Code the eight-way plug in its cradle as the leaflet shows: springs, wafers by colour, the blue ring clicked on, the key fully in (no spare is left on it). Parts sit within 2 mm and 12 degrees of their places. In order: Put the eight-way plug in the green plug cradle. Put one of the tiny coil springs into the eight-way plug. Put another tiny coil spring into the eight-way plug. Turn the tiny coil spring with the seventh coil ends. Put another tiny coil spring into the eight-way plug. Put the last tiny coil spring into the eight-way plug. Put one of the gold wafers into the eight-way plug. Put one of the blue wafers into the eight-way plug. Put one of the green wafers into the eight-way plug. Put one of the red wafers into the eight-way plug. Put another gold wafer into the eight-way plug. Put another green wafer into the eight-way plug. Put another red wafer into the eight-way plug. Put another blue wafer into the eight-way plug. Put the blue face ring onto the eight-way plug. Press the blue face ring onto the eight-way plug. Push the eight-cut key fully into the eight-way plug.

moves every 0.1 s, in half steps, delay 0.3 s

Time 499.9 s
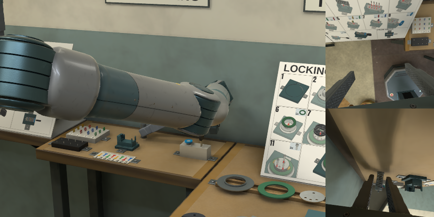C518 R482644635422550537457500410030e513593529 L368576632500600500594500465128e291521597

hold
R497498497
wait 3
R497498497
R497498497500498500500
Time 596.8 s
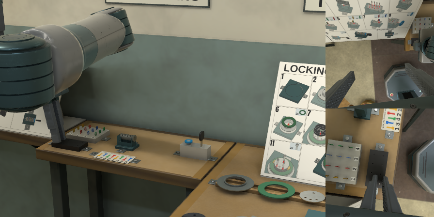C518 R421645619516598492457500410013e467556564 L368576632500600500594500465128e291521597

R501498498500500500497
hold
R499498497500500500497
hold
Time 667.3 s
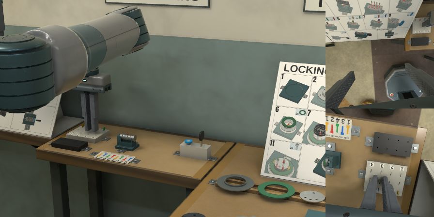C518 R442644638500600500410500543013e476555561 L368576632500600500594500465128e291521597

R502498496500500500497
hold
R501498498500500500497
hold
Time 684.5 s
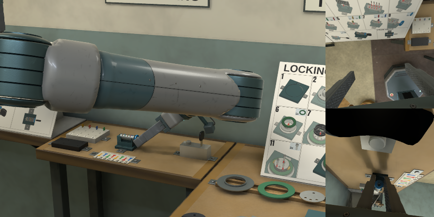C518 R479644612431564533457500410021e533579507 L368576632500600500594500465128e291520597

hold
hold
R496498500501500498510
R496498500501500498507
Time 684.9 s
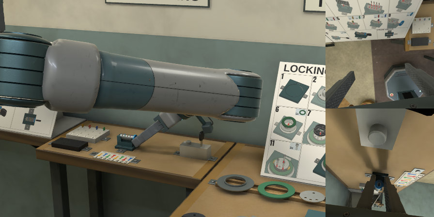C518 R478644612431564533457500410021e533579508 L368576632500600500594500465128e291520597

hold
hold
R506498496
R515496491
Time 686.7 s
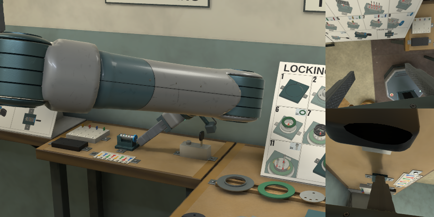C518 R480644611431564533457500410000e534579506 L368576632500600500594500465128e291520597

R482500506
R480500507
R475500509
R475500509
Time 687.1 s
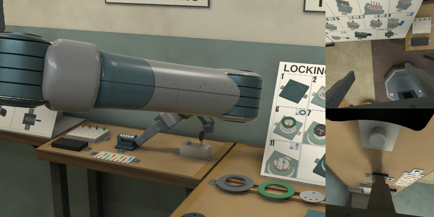C518 R479644612431565533457500410000e533579507 L368576632500600500594500465128e291520597

R475500509
hold
hold
R475502509
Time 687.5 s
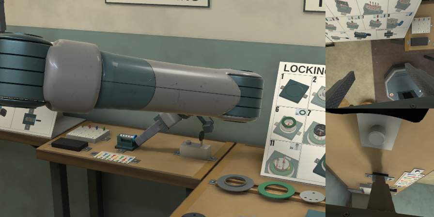C518 R478644612431565533457500410000e533579507 L369576632500600500594500465128e291520597

R472502510
R469502511
R467502512
hold
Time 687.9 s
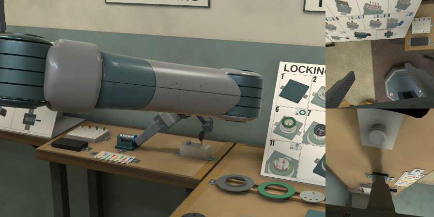C518 R478644612432565533457500410000e533578508 L369576632500600500594500465128e291520597

hold
hold
hold
R478496506
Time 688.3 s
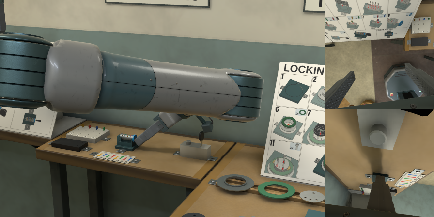C518 R478644612432565533457500410000e533578508 L369576632500600500594500465128e291520597

R488494502
R500492496
R508488490501500503525
R516474487503498499500
R523462486505494493500
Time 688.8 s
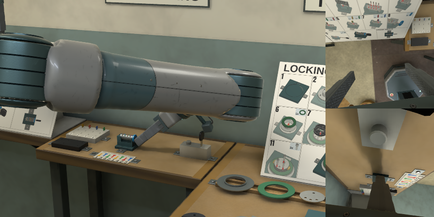C518 R478644612432565532457500410000e533579508 L368576632500600500594500465128e291520597

R537454489512482477500
R534458480516468461500
R539458475520456446500e509428510
R545458471521450437500
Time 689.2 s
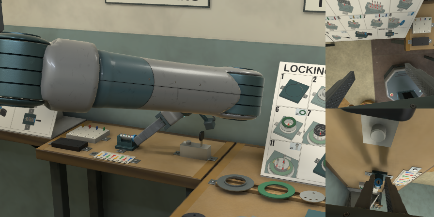C518 R481640611432566532459502409025e535576506 L367576632500600500594500465128e291520597

R552460469523446434500
R554464468524444432500
R556468469524444432500
R558470470524446432500
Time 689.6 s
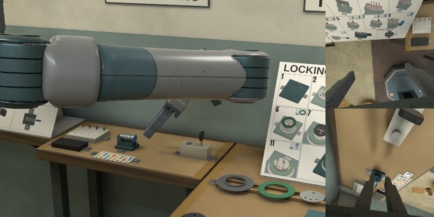C518 R488634606448581525486522403025e537563506 L368576632500600500594500465128e291520597

R559472468524446432500
R560474469524446432500
R560478469523446434500
R562482471523446434500e513470464
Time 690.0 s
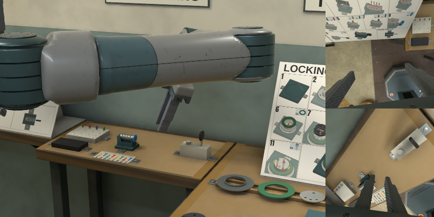C518 R498629601475593525528532410025e539554502 L368576632500600500594500465128e291520597

R562486471523446434500e516482457
R561490473523446434500e515488454
R557496476521450437500e515504454
R553506481518456445500e514514456
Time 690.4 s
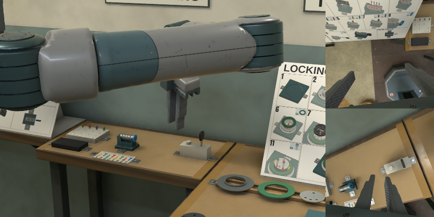C518 R508626596502594535565525429025e542549495 L368576632500600500594500465128e291521597

R546516489514470460500e512520466
R540524493509484478500e507520477
R526522495e502512490 Le504498502
R512512496502498496500e502508496
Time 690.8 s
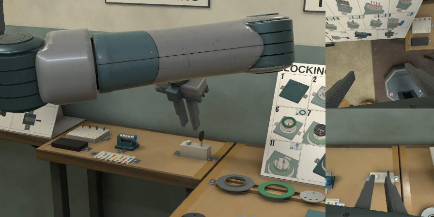C518 R518626593522585549588505453025e544551487 L368576632500600500594500465128e291520597

hold
R498496499
hold
hold
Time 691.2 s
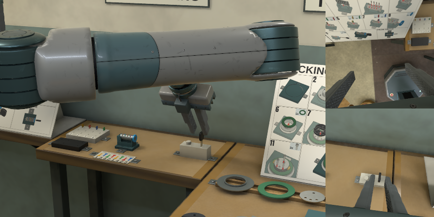C518 R522629592525582552590500457025e545552485 L368576632500600500594500465128e291520597

hold
hold
R498498499
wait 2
R498504504
R501514509
R505524515
R506528518
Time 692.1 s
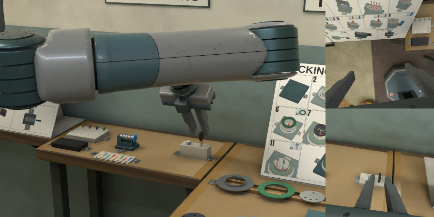C518 R522629592525582552590500457025e545552485 L368576632500600500594500465128e291519597

R507526516
R504520512
R503512508
hold
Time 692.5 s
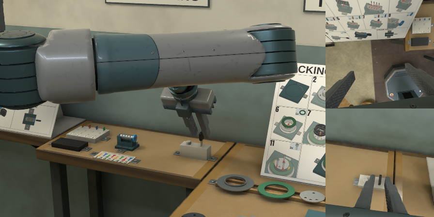C518 R523634595525582552590500457025e544554488 L368576632500600500594500465128e291519597

hold
R499498497500500500475
hold
hold
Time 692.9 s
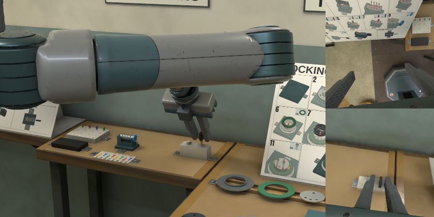C518 R523636597525582552590500457025e544555489 L368576632500600500594500465128e291519597

hold
hold
hold
R498488499
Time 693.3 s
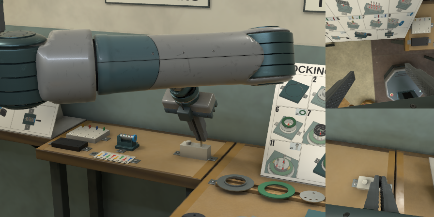C518 R523636596525582552590500457005e544555489 L368576632500600500594500465128e291519597

R498474499
R498454499
R496440498499500502500
R489438500497504507500
R480448502493512517500
R467470506488526534500
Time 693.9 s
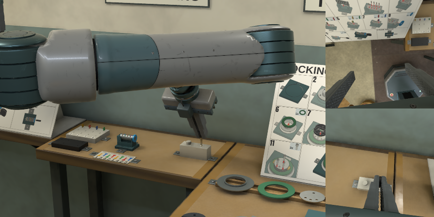C518 R523631596525582552590500457005e544553488 L368576632500600500594500465128e291519597

R458490507481538551500
R454508507479546563500
R451516508476550568500
R451522508475552570500
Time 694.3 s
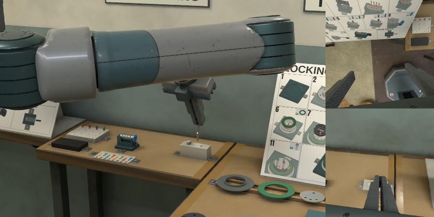C518 R520624597519587546585508449005e543549491 L368576632500600500594500465128e291519597

R451524508475552570500
R453526509475552570500
R456526508475552570500e489538528
R458528508475552570500
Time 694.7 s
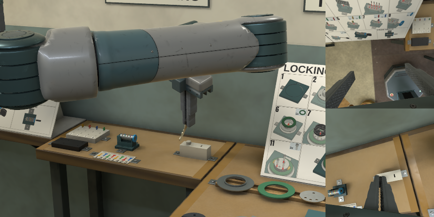C518 R512627599495595531559528425005e541552497 L368576632500600500594500465128e291519597

R458526508475554570500
R458528508475552570500
R459528511475552570500
R462528513475552570500
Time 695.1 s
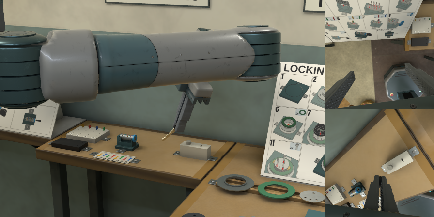C518 R505632601465591524521532408005e540559500 L368576632500600500594500465128e291519597

R464528513475552570500
R467526512479548563500
R467524512483540551500
R462522514489526532500
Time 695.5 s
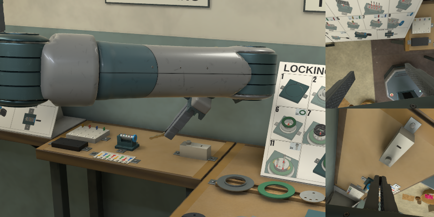C518 R499637603439574527481518404005e538570501 L368576632500600500594500465128e291519597

R456522517
R464516513
hold
hold
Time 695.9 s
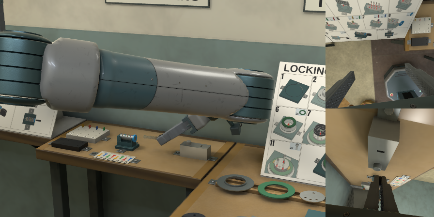C518 R493641605426558535458501409005e536579500 L368576632500600500594500465128e291519597

hold
hold
hold
R496498500
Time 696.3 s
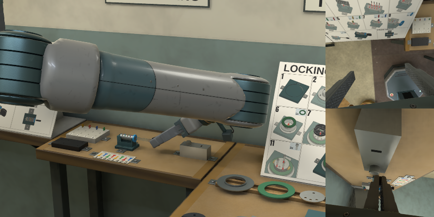C518 R490643607426558535457500410005e536580501 L368576632500600500594500465128e291519597

R493498501
R490498502
R488498502
R488498502
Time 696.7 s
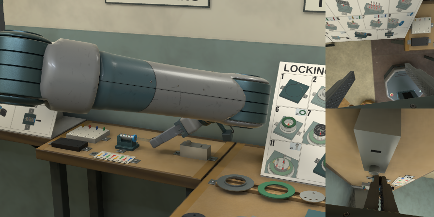C518 R489643607426558535457500410005e536580501 L368576632500600500594500465128e291519597

R488498502
hold
hold
hold
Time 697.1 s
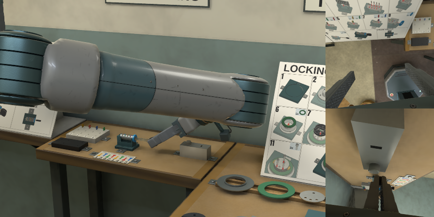C518 R488643608426558535457500410005e535580502 L368576632500600500594500465128e291519597

R490498502
R482498506
R475498509
R474498511
R476498510
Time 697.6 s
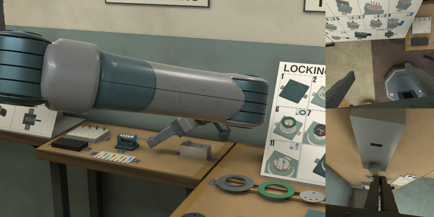C518 R487643608426558535457500410005e535580502 L368576632500600500594500465128e291519597

R476498510
R475498509
R475498509
R479498509
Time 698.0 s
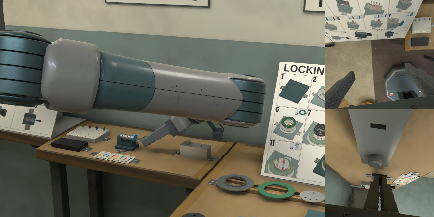C518 R483643610426558535457500410005e534580504 L368576632500600500594500465128e291519597

R485498505
R488498504
R490498502
hold
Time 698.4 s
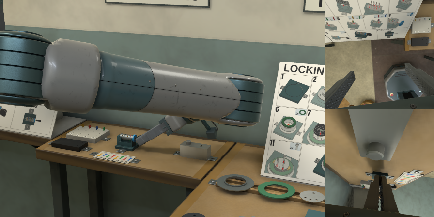C518 R479643612426558535457500410005e533581506 L368576632500600500594500465128e291519597

hold
hold
R494498500
hold
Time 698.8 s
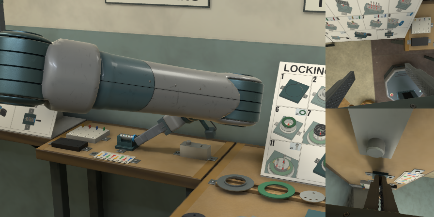C518 R479643612426558535457500410005e533581506 L368576632500600500594500465128e291519597

hold
R498498499
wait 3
R498498499
hold
hold
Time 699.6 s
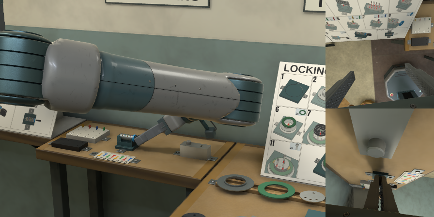C518 R479643612426558535457500410005e533581506 L368576632500600500594500465128e291519597

hold
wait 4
R499498497500500500525
hold
hold
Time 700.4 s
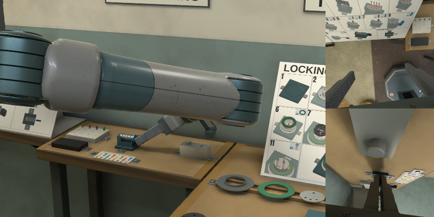C518 R479643612426558535457500410005e533581506 L368576632500600500594500465128e291519597

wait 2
R504492495
R512484492
R525470487
R537458478
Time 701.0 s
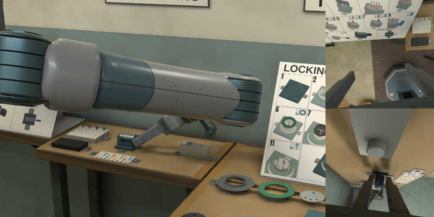C518 R479643612426558535457500410030e533581506 L368576632500600500594500465128e291519597

R548440468
R554424459
R551412454
R545406454
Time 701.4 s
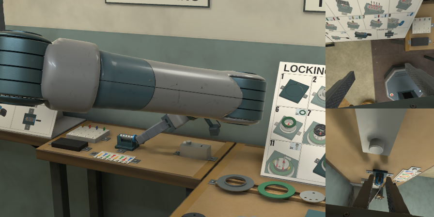C518 R483639610426558535457500410030e536577502 L368576632500600500594500465128e291519597

R533418457
R523432466
R511458479
hold
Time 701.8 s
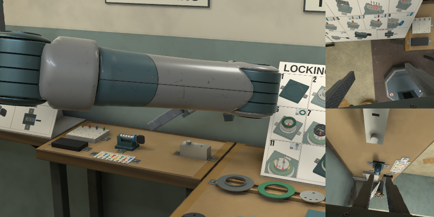C518 R492625602426558535457500410030e541570493 L368576632500600500594500465128e291519597

R500492496
hold
hold
hold
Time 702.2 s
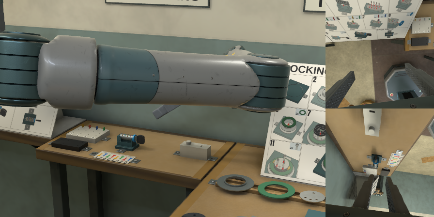C518 R494618599426558535457500410030e542568490 L368576632500600500594500465128e291519597

hold
hold
hold
hold
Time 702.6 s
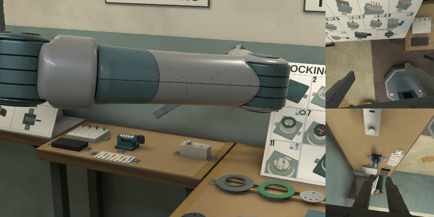C518 R494618599426558535457500410030e542568490 L368576632500600500594500465128e291519597

hold
hold
hold
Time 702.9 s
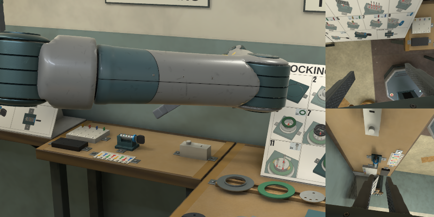C518 R494618599426558535457500410030e542568490 L368576632500600500594500465128e291519597

hold
hold
hold
hold
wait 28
done
